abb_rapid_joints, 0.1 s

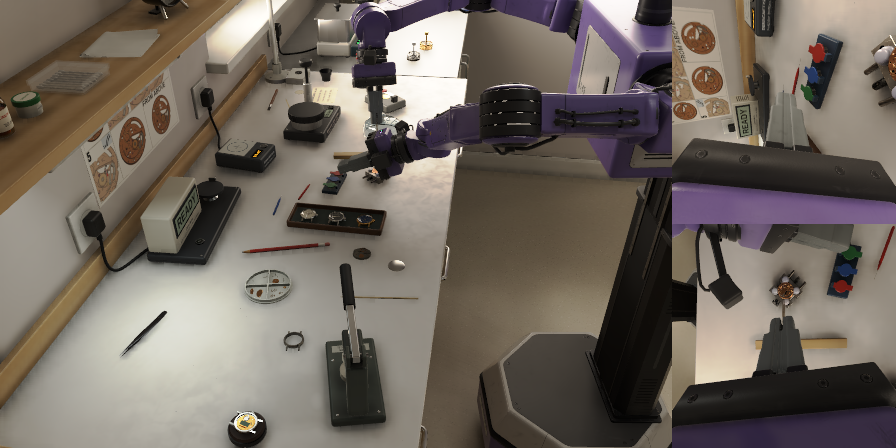R joints 98 41 82 85 91 88 -83, 560 -121 1021, -5 42 -91, 99 12 0, 2. L joints 100 13 55 97 -3 73 -1, 631 -7 963, 91 -13 -39, -37 17 -91, 0. Torso joints 778. Base. Camera 572 1195 1674, 6 -81 -58, -100 -4 -4
T_ROB_R: MoveAbsJ [97.6,41.1,82.1,84.7,91.1,87.5,-82.9], vmax, fine, tool0;
T_ROB_R: g_MoveTo 1.5;
T_ROB_L: MoveAbsJ [99.7,13.2,55.1,96.7,-3.0,73.0,-0.6], vmax, fine, tool0;
T_ROB_L: g_MoveTo 0.0;
Set_torso [778.0];
Set_base [0.0,0.0,0.0];

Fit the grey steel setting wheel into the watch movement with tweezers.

T_ROB_R: MoveAbsJ [97.4,40.8,82.1,84.6,91.1,87.2,-82.6], vmax, fine, tool0;
T_ROB_R: g_MoveTo 0.0;
Set_base [0.1,0.0,0.0];
